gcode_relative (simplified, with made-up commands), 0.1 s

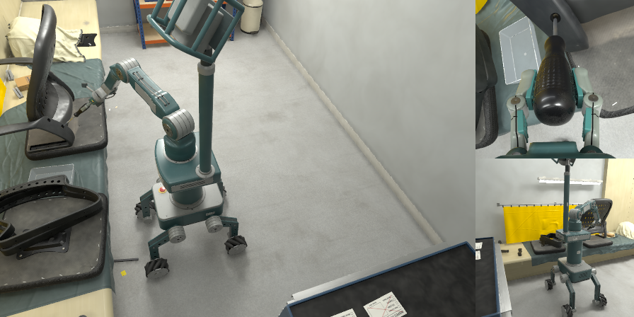R 458 -553 336, 80 0 -59, -29 -88 -38, 31. Base. Camera 192 1013 1569, -28 -59 -75, -94 33 9

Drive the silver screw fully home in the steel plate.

G91 G1 X0.0 Y0.0 Z0.0 A0.0 B0.0 C0.0 S0.0
